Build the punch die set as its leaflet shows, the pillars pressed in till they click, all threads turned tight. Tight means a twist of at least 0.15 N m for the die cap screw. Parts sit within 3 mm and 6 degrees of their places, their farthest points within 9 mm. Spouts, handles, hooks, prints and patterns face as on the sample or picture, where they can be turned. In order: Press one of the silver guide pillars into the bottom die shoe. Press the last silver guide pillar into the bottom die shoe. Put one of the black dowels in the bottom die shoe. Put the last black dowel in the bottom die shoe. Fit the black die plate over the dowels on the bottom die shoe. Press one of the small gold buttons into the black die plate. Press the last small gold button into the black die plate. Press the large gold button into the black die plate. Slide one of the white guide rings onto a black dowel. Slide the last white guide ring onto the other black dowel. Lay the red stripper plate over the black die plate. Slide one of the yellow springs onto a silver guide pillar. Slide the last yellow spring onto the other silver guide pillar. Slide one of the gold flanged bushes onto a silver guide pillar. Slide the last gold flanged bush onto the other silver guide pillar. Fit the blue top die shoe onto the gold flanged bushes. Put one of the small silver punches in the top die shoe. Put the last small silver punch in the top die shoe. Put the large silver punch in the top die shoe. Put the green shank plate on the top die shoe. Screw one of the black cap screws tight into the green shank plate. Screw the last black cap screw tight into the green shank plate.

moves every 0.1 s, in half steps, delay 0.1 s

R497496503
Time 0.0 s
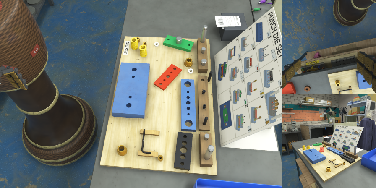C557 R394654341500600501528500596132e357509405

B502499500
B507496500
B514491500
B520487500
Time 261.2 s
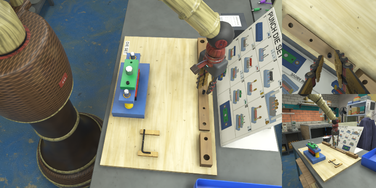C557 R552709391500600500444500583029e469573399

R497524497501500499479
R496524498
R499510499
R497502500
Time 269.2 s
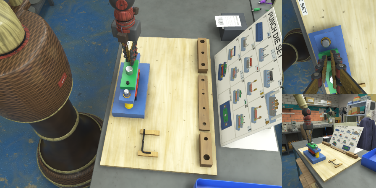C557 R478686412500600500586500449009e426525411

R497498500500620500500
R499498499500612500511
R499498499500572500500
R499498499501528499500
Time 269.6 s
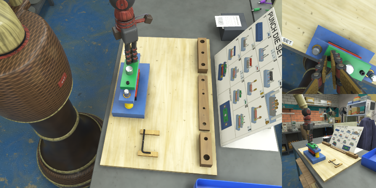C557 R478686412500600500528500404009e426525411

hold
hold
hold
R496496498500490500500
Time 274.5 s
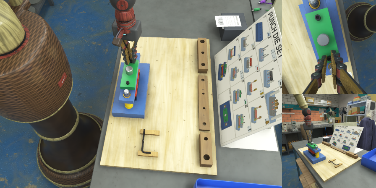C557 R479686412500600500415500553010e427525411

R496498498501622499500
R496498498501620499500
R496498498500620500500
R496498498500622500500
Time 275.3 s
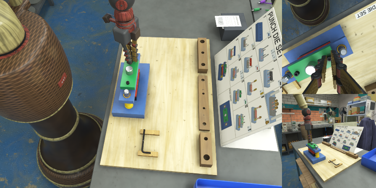C557 R478686412500600500569500572010e427525411

R497498500500622500500
R497498500500620500500
R497498500501620499500
R497498500501622499500
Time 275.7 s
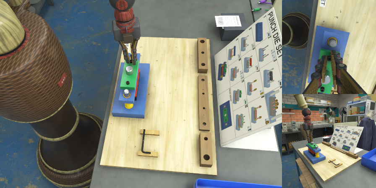C557 R478686412500600500600500492010e427525411

R497498500500622500500
R497498500500622500500
R497498500501620499500
R499498499501612499510
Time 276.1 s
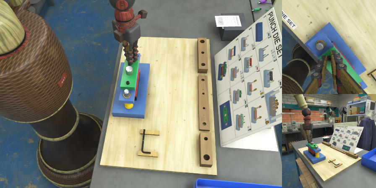C557 R478686412500600500556500417010e427525411

R499498499500572500500
R499498499500528500500
hold
hold
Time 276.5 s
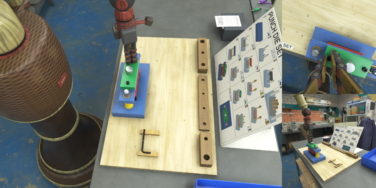C557 R478686412500600500527500404013e427525411

hold
R496496498500490500500
R496488498500450500500
R496482498500406500500
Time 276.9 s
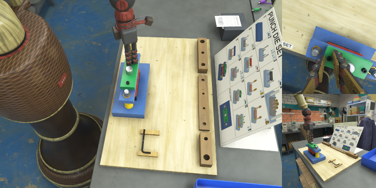C557 R478686412500600500541500409020e427525411

R496480498500384500500
R496486498500380500500
R497492497500378500500
R497496497500378500500
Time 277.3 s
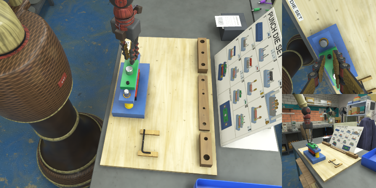C557 R478683412500600500596500473020e425523411

R497496497500378500500
R497496497500380500500
R497498497500380500500
R499498499499378499500
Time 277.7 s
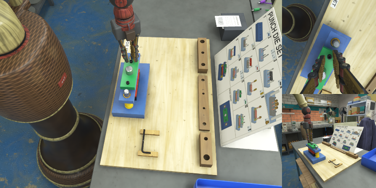C557 R478683412500600500582500557020e425523411

R499498499499378499500
R499496499500380500500
R499496499500380500500
R499496499500378500500
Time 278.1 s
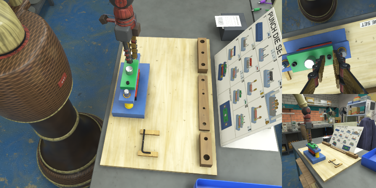C557 R478683412500600500507500600020e425523411

R497498497499378499500
R499498499499378499500
R497496500499380501500
R497496500499380501500
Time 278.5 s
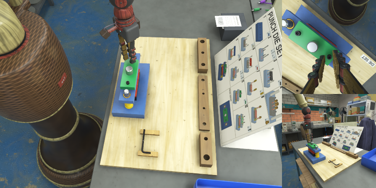C557 R479683412500600500426500568020e425523411

R499496499500378500500
R497498500500378500500
R497502500500380500500
R497508500499380499500
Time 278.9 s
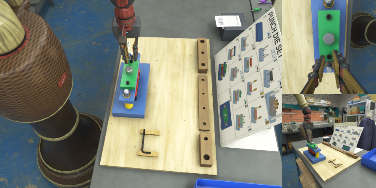C557 R479684412499600500401499485020e426524411

R497510500500378497500
R497508500500378500488
R496504498500380500500
R496502498500388500500
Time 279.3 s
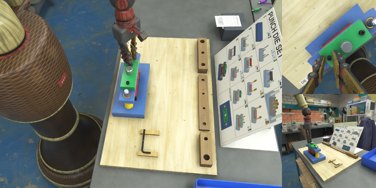C557 R479686412500600500449500414019e427525411

R496500498500428500500
R497498500500472500500
R497496500
hold
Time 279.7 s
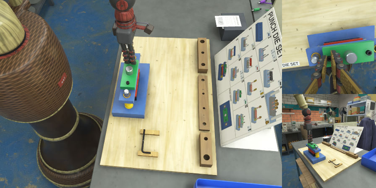C557 R479686412500600500479500402009e427525411

hold
hold
R497498500500550500500
R499498499500600500500
R499498499501620499500
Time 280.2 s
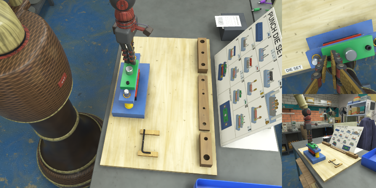C557 R479686412500600500447500415009e427525411

R497498497501622499500
R497498497500622500500
R497498497500622500500
R497498497501622499500
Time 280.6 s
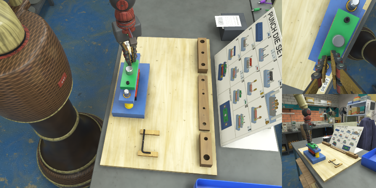C557 R479686412500600500401500489009e427525411

R497498497501622499500
R497498497501620501500
R497498497501620501500
R496498498501622499500
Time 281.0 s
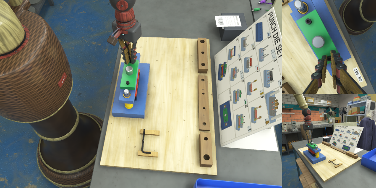C557 R479687412500600500428500570009e428525411

R496498498501622499500
R496498498500622500500
R496498498500622500500
R496498498500622500500
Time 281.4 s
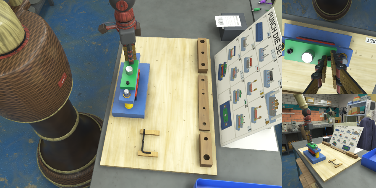C557 R478687412500600500510500599009e427525411

R496498498501622499500
R496498498501622499500
R496498498503622500500
R497498500503620500500
